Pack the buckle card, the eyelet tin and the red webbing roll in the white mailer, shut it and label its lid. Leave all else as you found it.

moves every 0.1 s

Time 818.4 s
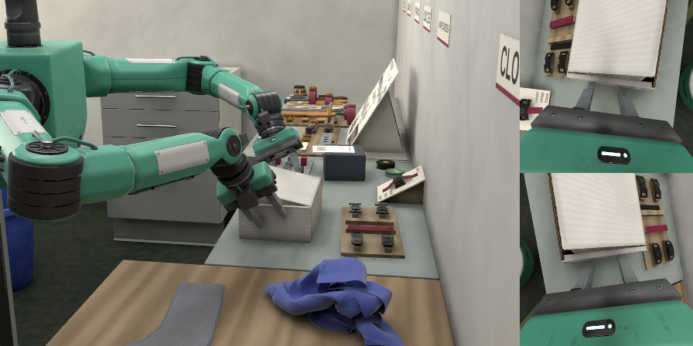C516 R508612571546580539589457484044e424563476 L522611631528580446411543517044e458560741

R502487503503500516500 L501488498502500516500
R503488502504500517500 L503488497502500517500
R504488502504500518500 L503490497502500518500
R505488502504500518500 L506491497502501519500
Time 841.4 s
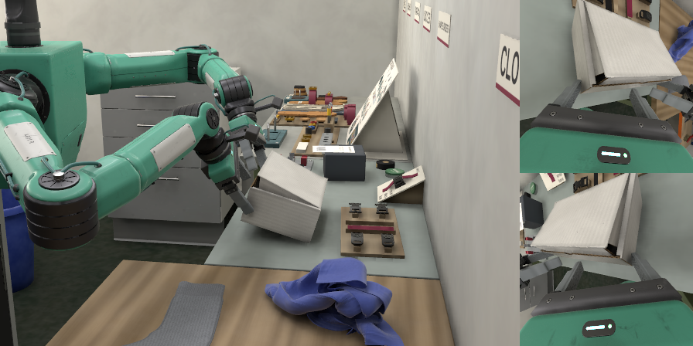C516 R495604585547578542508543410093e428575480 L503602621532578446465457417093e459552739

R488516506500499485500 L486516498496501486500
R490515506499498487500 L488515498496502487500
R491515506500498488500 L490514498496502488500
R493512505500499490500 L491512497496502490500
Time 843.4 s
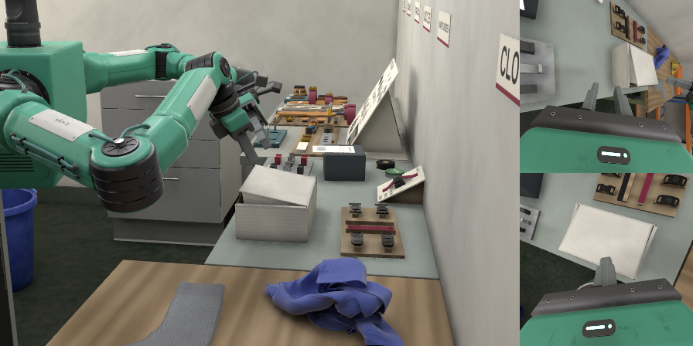C516 R500587595540589523536507407000e449566496 L508594669532564430469437429030e426554774

R510511511488493506500 L527500546492500513500e498510501
R506519506492496504500 L528499546491499513500
R503521503496498502500 L527498545491499512500
R500515500 L527499546492499512500
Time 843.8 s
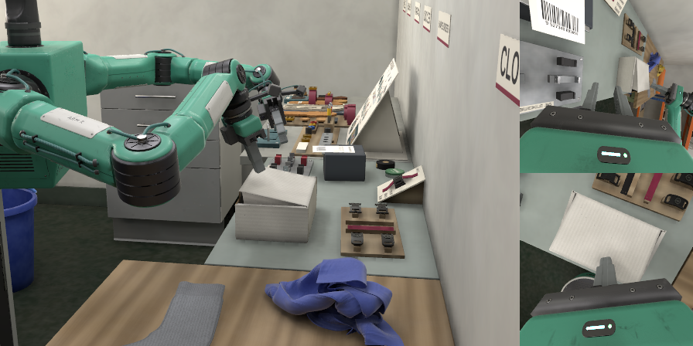C516 R502595598533593515542500409000e456566503 L520594688521560423483424437030e425558774

L529499546492499512500
L530500546492499512500
L529502544493499512500
L529506539493499511500
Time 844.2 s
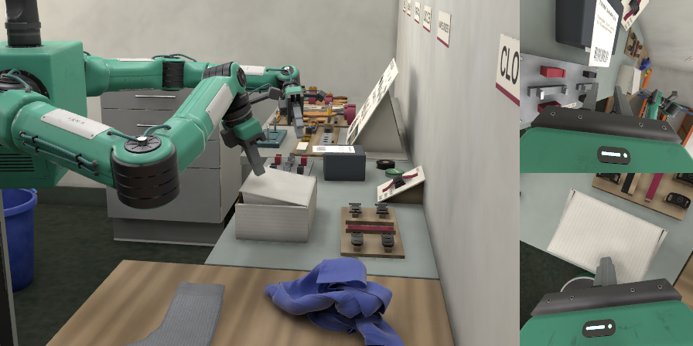C516 R502595598534593515542500409000e456567503 L532594705513555417496417445030e433562769

L527510529494499509500
L519516513496499506500
L511517498499499504500
L505512494
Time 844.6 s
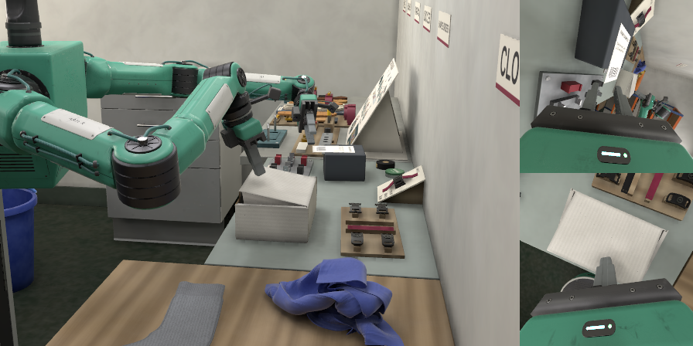C516 R502595598534593515542500409000e456567503 L541600712508550414505413450030e442566760

hold
L499500498500500500500
hold
hold
hold
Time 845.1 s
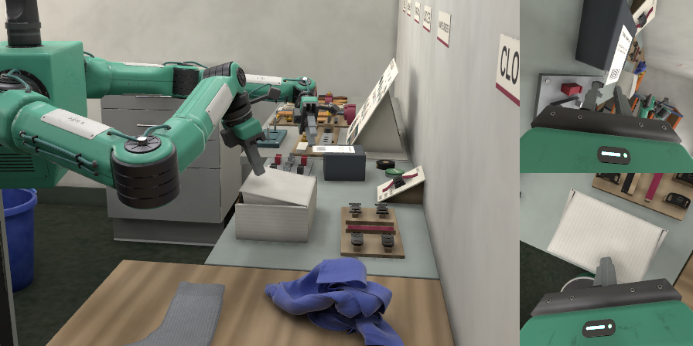C516 R502595598534593516542500409000e456567503 L541602711508550414506413450030e443567759

R500499499 L499498499
R500500498 L499498498
hold
hold
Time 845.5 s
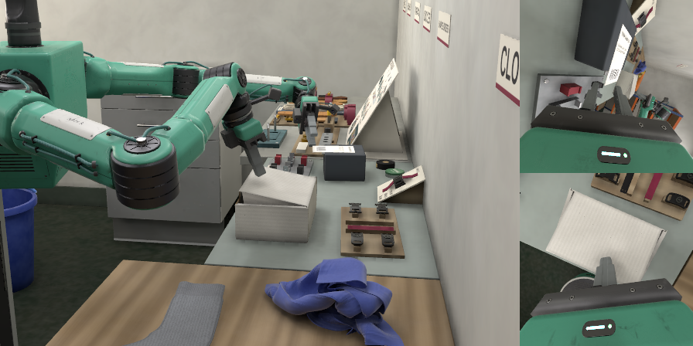C516 R502596597534593516542500409000e455567503 L541601711508550414506413450030e443566759

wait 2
R497501499
R496503499
R496504499
R497504499
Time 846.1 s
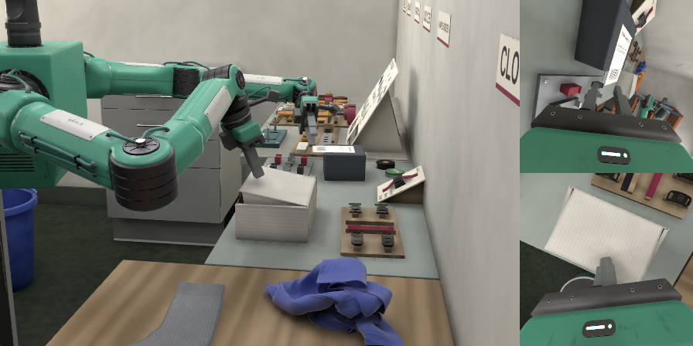C516 R501597597534593516542500409000e455568502 L541601711508550414506413450030e443566759

R497505499
R498506500
R498505500
R498505500
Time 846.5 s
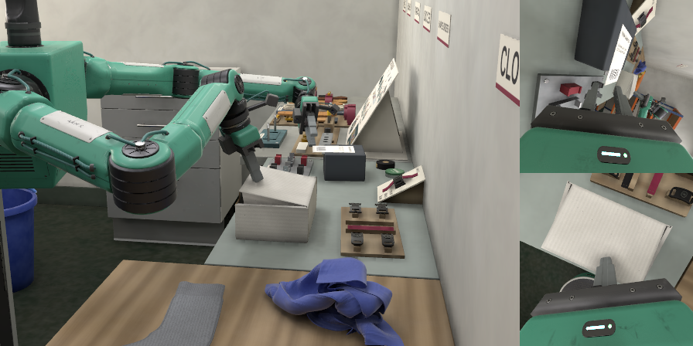C516 R501599597534593516542500409000e454569502 L541601711508550414506413450030e443566759

R497506500
R497506500
R498505499
R498505499
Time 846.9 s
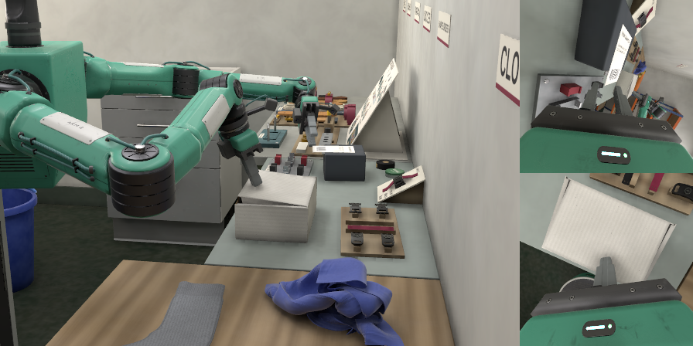C516 R500601597534593516542500409000e454570502 L541601711508550414506413450030e443566759

R498506499e499499498
R498506499e499500498
R499505499
R499505499
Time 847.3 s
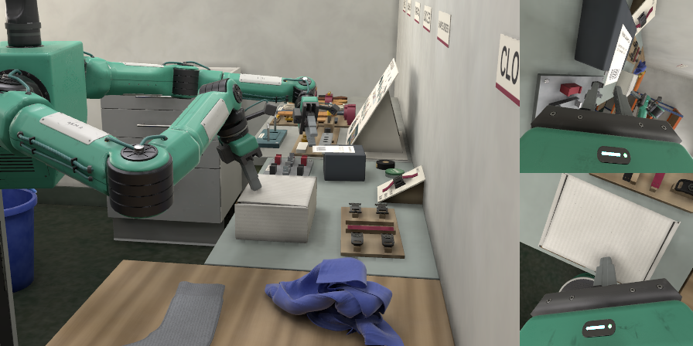C516 R500604597534593516542500409000e453570501 L541601711508550414506413450030e443567759

R499504500
R499504500
R499503500
R499502499
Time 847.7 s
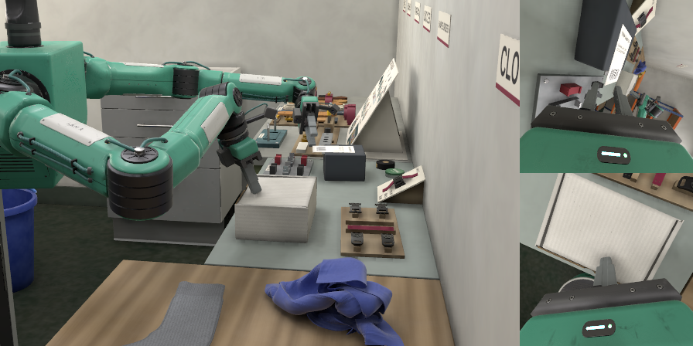C516 R500605597534593515541500409000e453571501 L541601711508550414506413450030e443567759

R499502499
hold
R499503499
R499503499500500500500
R499499499
hold
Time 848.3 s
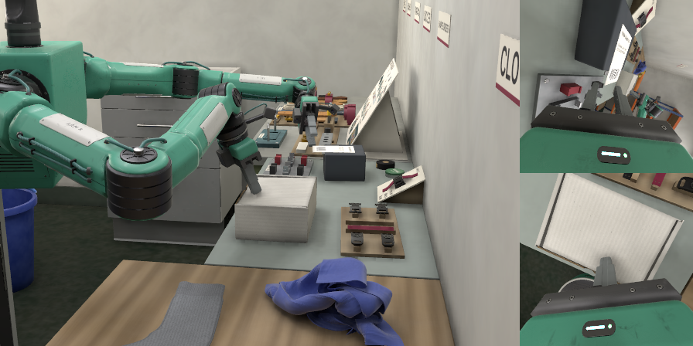C516 R500605597534593516542500409000e453571501 L541601711508550414506413450030e443567759

hold
hold
hold
hold
R501488499 L501500493
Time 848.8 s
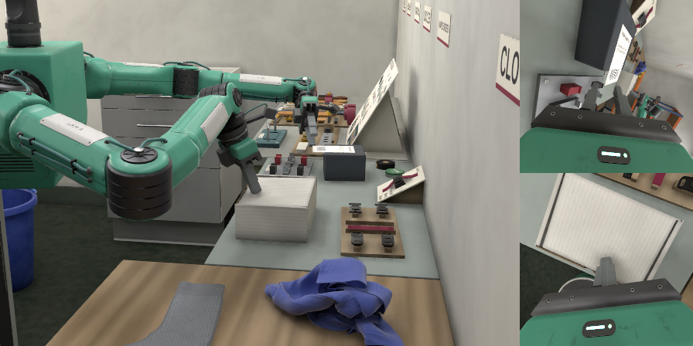C516 R500605597534593516542500409000e453571501 L541601711508550414506413450030e443567759

R504477497500501500500 L502501487500501499500
R514473492500502500500 L502501484
R524478486500502501500 L501500486
R532483482499503501500 L501499486
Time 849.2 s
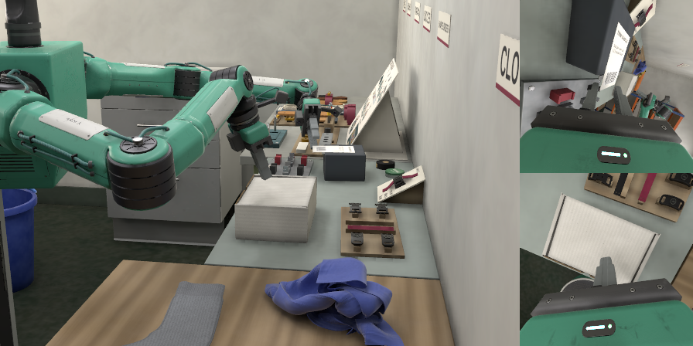C516 R507596593533593515539500408000e454567501 L542602705508550414505413450030e445567757

R534486481499503501500 L501499488500500500470
R529488484499503501500 L500499492
R523491487500503501500
R513495492
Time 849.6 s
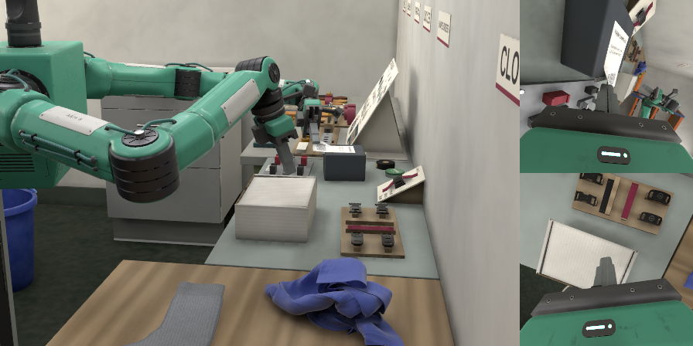C516 R518592588532594512536500407000e455564502 L543602702507550414505413450000e445567757

hold
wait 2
R499499499
hold
hold
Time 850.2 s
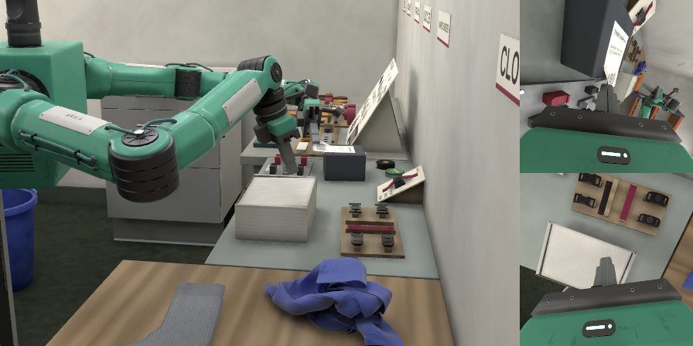C516 R519592587532594512535500406000e455564502 L543602703507550414505413450000e445567757

L497489498
L495478499
L493469499
L492467499
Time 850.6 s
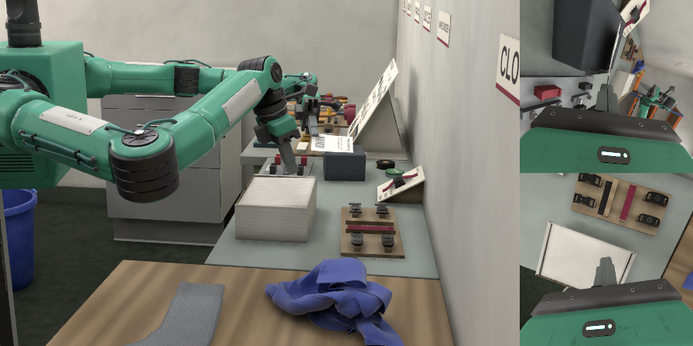C516 R519592587532594512535500406000e455564502 L541595702507550414505413450000e444564759

L489465493
L486467483
L483478468500501500500
L481490454
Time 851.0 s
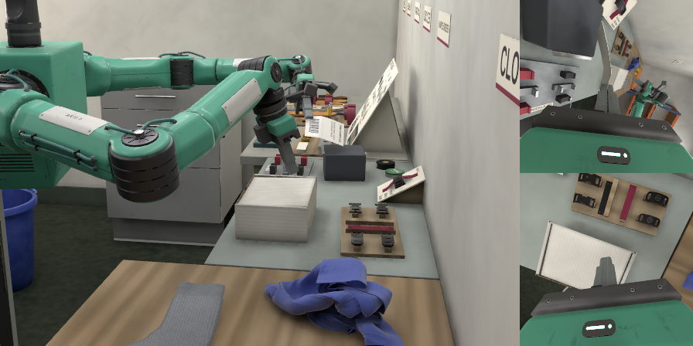C516 R519592587532594512535500406000e455564502 L536583695507550414504413450000e441560763

L480499447500501500500e500499500
L480500446500501500500e502498498
L480499446500502499500e507498494
L480500447e509501492
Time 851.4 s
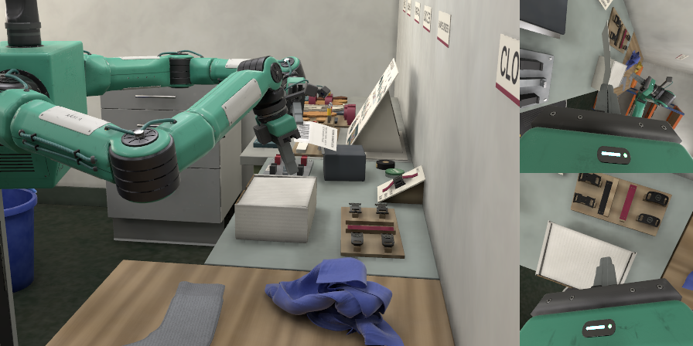C516 R519592587532594512535500406000e455564502 L528583673506550414503414450000e441559762

L480499446e510499491
L479500446500501500500e513500488
L479499445e516497485
L480499447500501500500e516495484
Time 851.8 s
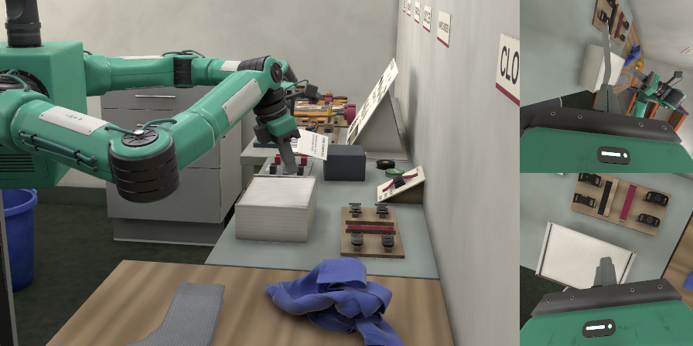C516 R519592587532594512535500406000e455564502 L519583651505550414502414450000e445558758

L480499446
L480498446499502500500
L480500447
L480500447500501500500
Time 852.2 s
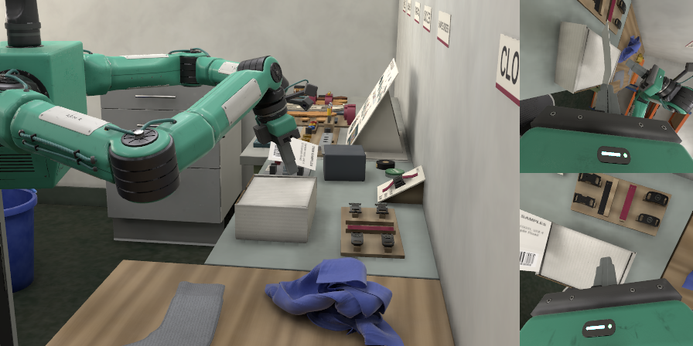C516 R519592587532594512535500406000e455564502 L511583628503550413502413450000e452556750

L480499448
L481501450500501499500
L485511461
L490521475
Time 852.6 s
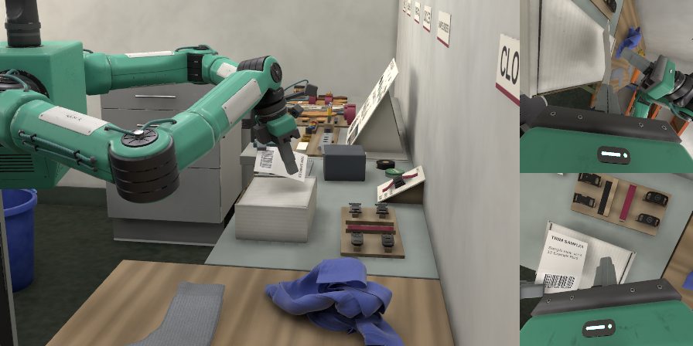C516 R519592586532594512535500406000e455564502 L503585608502550413500413450000e460552739

L494526490
L497525497
L498521501
L499517501
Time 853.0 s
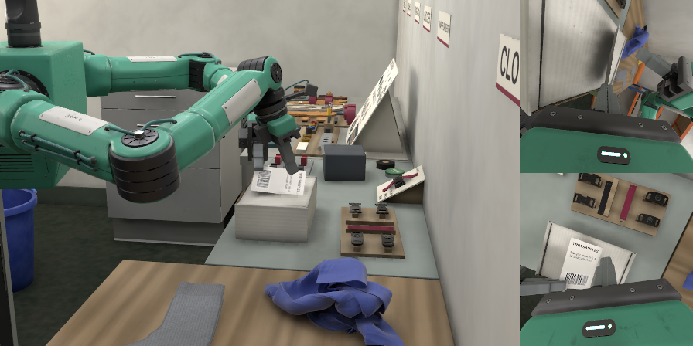C516 R519592587532594512535500406000e455564502 L502596606502550413501413450000e461558737

L499516501
L499514500
L499509500
hold
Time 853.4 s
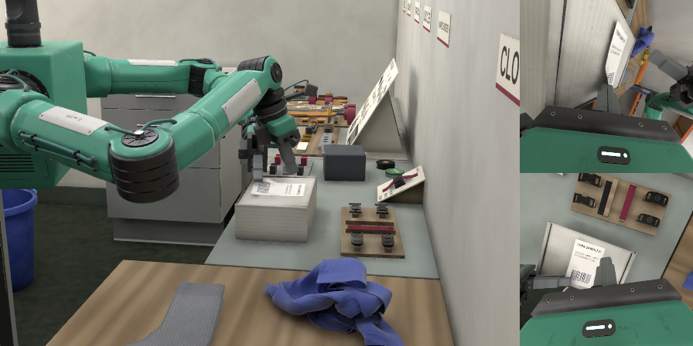C516 R519592587532594512535500406000e455564502 L502601606502550413501413450000e461561736

hold
hold
hold
hold
L499499502
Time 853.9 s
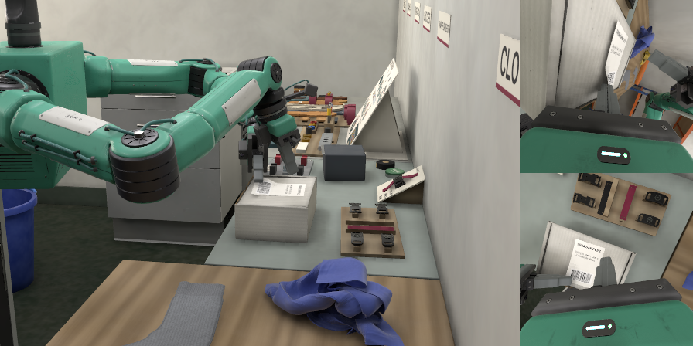C516 R519592587532594512535500406000e455564502 L502602606502550413501413450000e461561736

hold
hold
hold
R500506510
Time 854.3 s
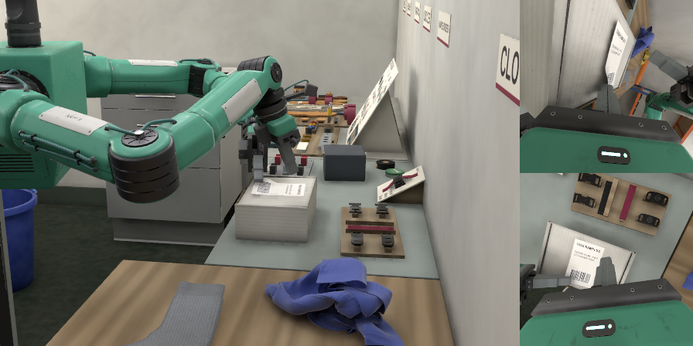C516 R519592587532594512535500406000e455564502 L502602606502550413501413450000e460561737

R502513521
R503519529499499500500
R503519529
R502518523
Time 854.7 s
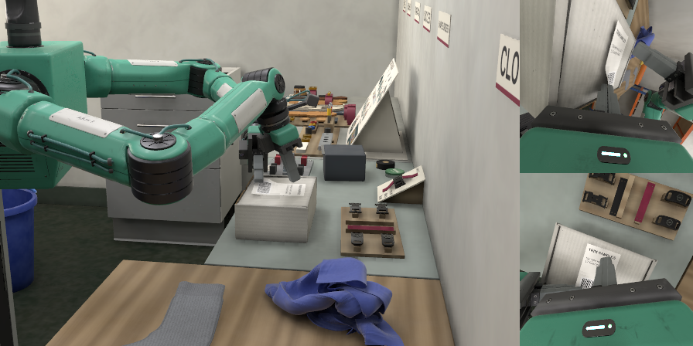C516 R521599597532594512536500407000e460567509 L502602606502550413501413450000e460561737

R501517515
R500516507
R499515502
R499509500
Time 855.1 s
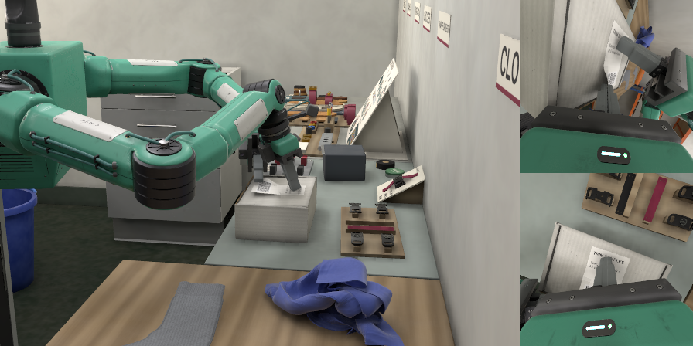C516 R522605601533594512536500407000e461570512 L502601606502550413500413450000e461561737

L499499500
L499498500
L499495500500501500513
hold
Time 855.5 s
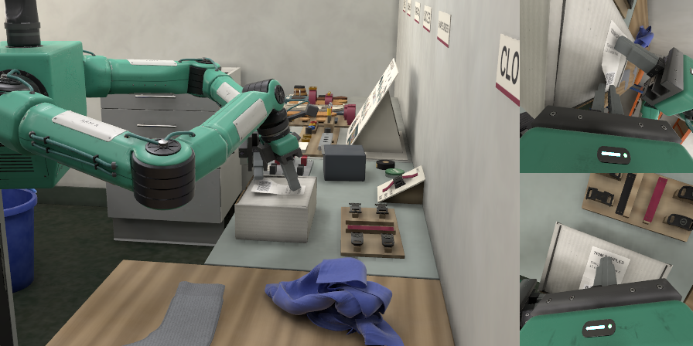C516 R521605601533594512536500407000e461570512 L502600606502550413500413450013e461561737

L499498501
hold
L499499502
L499499509
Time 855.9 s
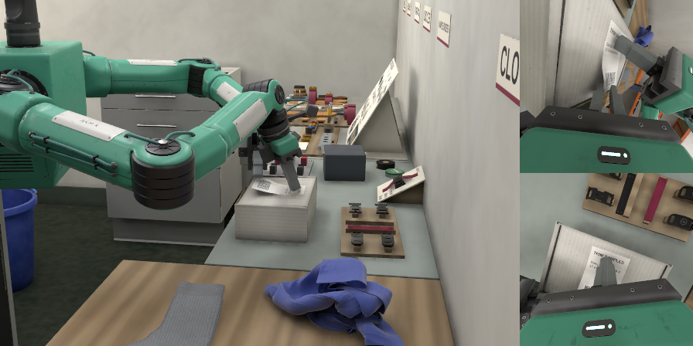C516 R521605601533594512536500407000e461570512 L502600606501550413500413450013e460561737

L499499518
L499498525
L498496526
L498491529
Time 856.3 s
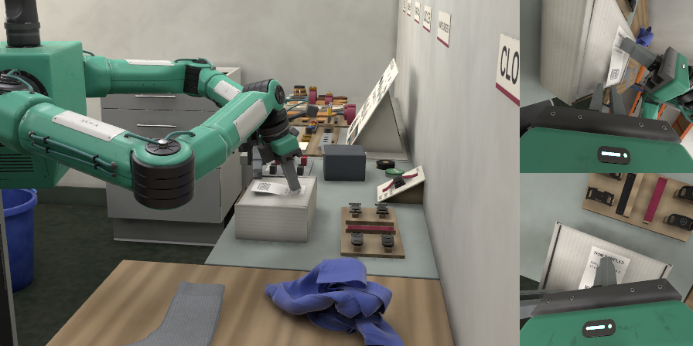C516 R521605601533594512536500407000e461570512 L501600615502550413500413450013e456562744

L499486530e485494521
R499499499 L498486528
R496493500 L498489520
R481492502 L499494511
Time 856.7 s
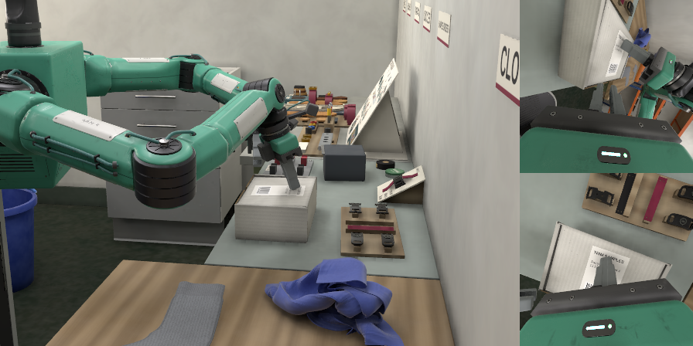C516 R521604601532594512536500407000e461570512 L502595627502550413500413450013e450560752

R467495503 L499495504500500500500
R472505502 L498498500
R488512500
R498511500
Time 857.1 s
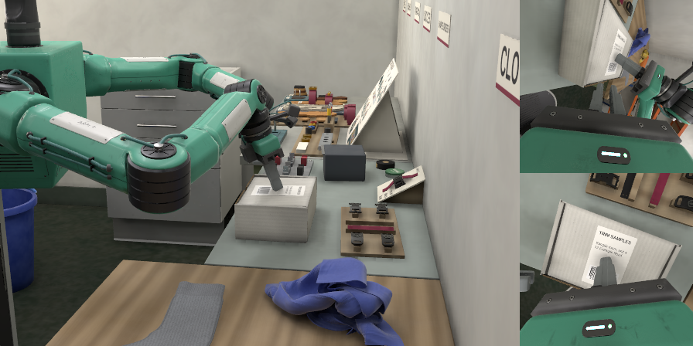C516 R512605602533594512536500407000e460571510 L501594628502550413500413450013e450560753

R500506500
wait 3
R500505500
R500499500e502496502
R497492501
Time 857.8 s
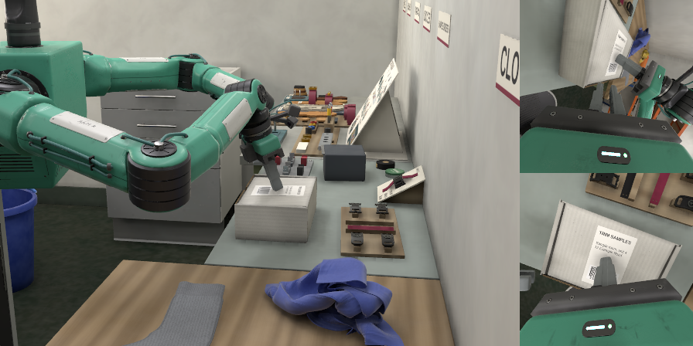C516 R512605602532594512536499407000e460571510 L502594628501550413500413450013e450560753

R482491502
R467495504
R472505503
R488512501
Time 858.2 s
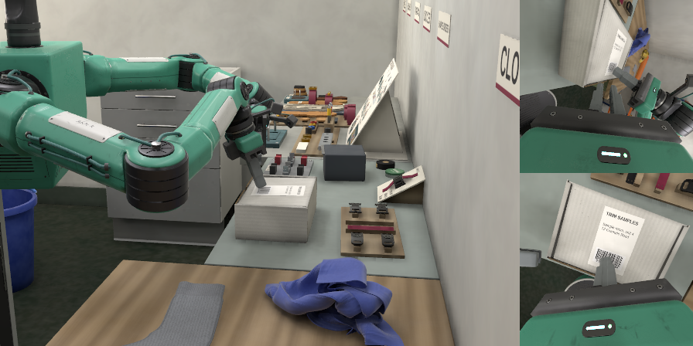C516 R503604603532594512536500407000e459570509 L501594628501550413500413450013e450560753

R499511499
hold
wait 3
R500504500
R500495500
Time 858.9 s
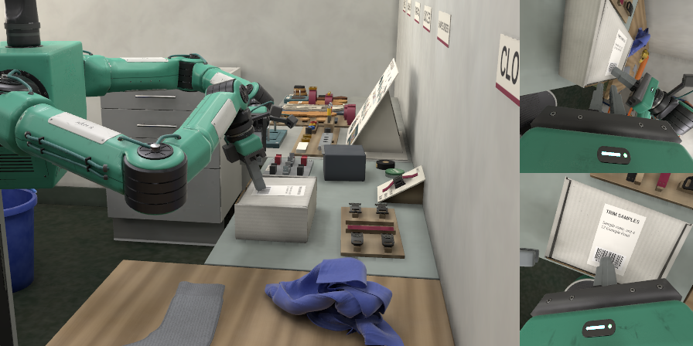C516 R502605603532594512536500407000e459571508 L501594628501550413500413450013e450560753

R500487500
R500485500
hold
hold
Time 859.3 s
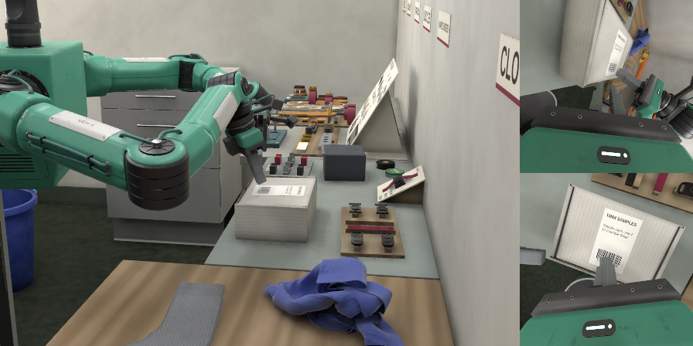C516 R503602603532594512536500407000e459569509 L502594628501550413500413450013e450560753

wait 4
L498500499
hold
hold
hold
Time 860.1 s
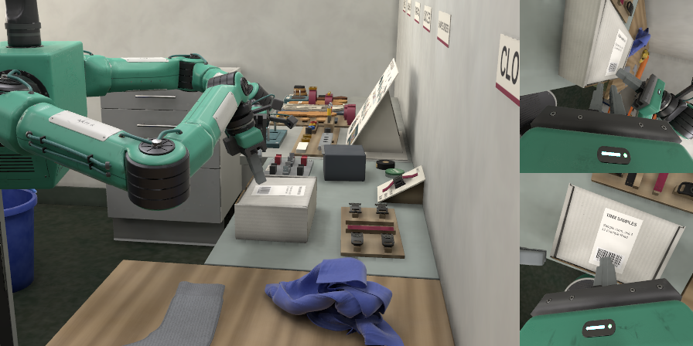C516 R503602603532594512536500407000e459569509 L501594627501550413500413450013e450560753

R498487499 L499488501
R496474495 L498477502
R491467485501500498500 L493467507
R484470473501500497540 L488465513500500500540
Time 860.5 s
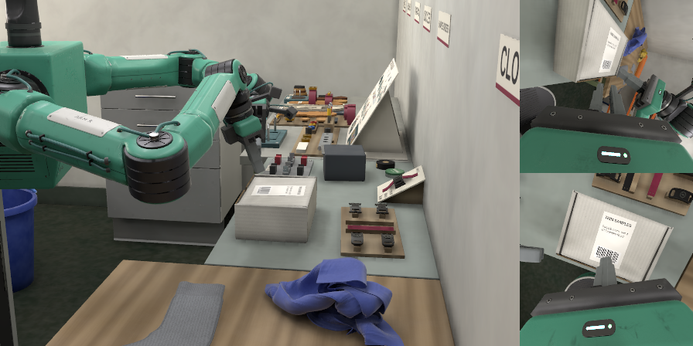C516 R501594600533594512536500407000e458566507 L500587629501550413500413450013e449556754

R479475463502500497540 L484466520500500500540
R476481460502500496540 L481473522500500500540
R476484458502500496540 L483480520500500500540
R476485458501500496539e459492460 L487485515500500500526
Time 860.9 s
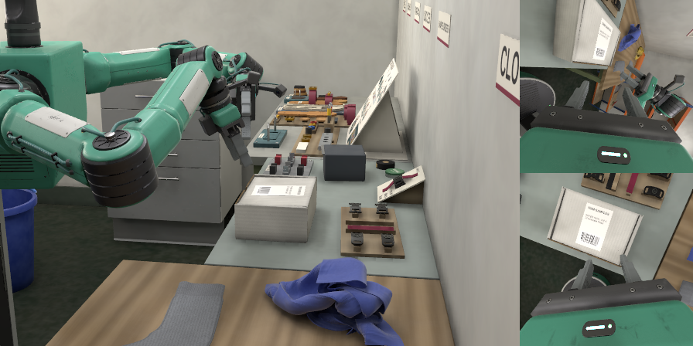C516 R492585585538591515536500407062e445563491 L494575637502550413500413450076e441551762

R477485458501501497500e456491461 L493491508
R478486461501501497500e457491468
R482489468501500497500 L499500500
R486491477501500498500
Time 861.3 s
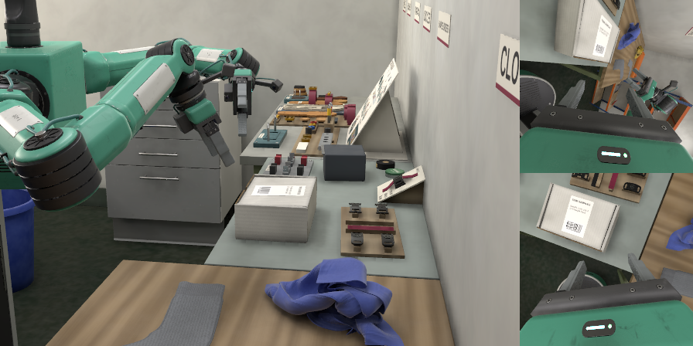C516 R484580570542589516535500406080e427559477 L492573639502550413500413450080e439550764

R492494488
hold
hold
hold
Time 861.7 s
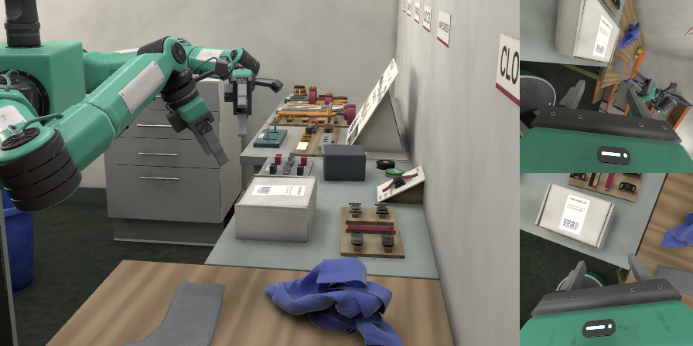C516 R481578565544589516535500406080e422558475 L492573639502550413500413450080e439550764

hold
hold
hold
R498499501
hold
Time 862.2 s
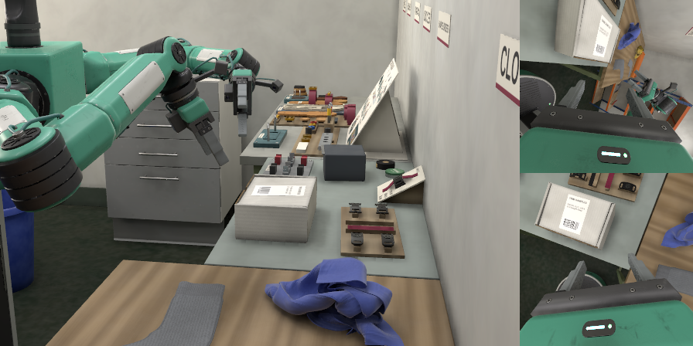C516 R481578565543589516535500406080e422558475 L492573639502550413500413450080e439550764

hold
hold
hold
hold
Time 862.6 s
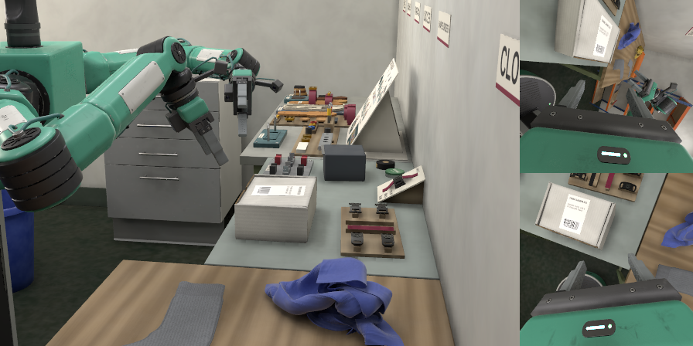C516 R481578565544589516535500406080e422558475 L492573639502550413500413450080e439550764

hold
hold
hold
hold
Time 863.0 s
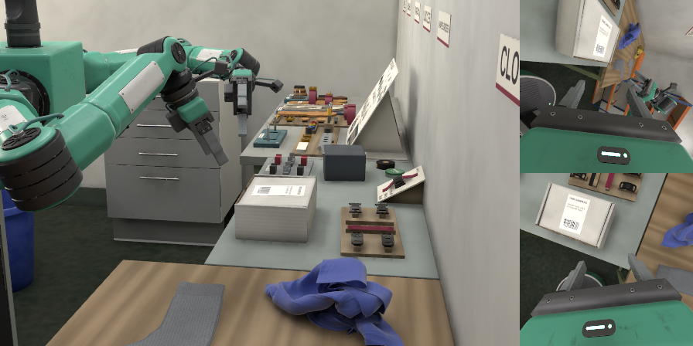C516 R481578565543589516535500406080e422558475 L492573639502550413500413450080e439550764

done
